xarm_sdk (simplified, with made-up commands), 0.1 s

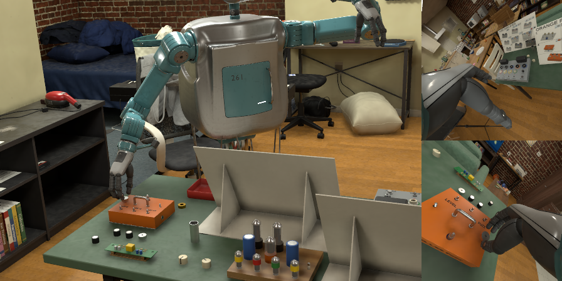R 273 -545 77, 1 0 -100, 60 -80 0, 29, tips 15 24 124, 24 69 125, 7 69 125. L 415 315 493, 0 0 -100, -100 0 0, 96, tips 15 12 123, 21 -106 124, 4 -106 125. Base. Camera 1996 -953 807, -88 37 -31, 41 91 -6
right.set_servo_cartesian([273.5, -545.0, 77.2, 179.9, -0.5, 36.8])
right.set_gripper_position(260)
right.move_thumb(15.1, 24.3, 124.0)
right.move_index(24.0, 68.8, 125.2)
right.move_middle(6.5, 68.6, 124.8)
left.set_servo_cartesian([414.8, 315.0, 492.7, 180.0, 0.0, -90.0])
left.set_gripper_position(850)
left.move_thumb(15.2, 12.0, 123.1)
left.move_index(21.2, -105.7, 124.2)
left.move_middle(4.1, -106.2, 125.3)
base.move(0.0, 0.0, 0.0)

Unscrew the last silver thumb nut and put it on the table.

right.set_servo_cartesian([273.3, -545.0, 76.2, 180.1, -0.1, 10.8])
right.move_thumb(15.1, 24.1, 124.1)
right.move_middle(6.5, 68.7, 124.8)
left.set_servo_cartesian([415.0, 314.9, 492.6, 180.0, 0.0, -90.0])
base.move(0.1, 0.0, 0.0)
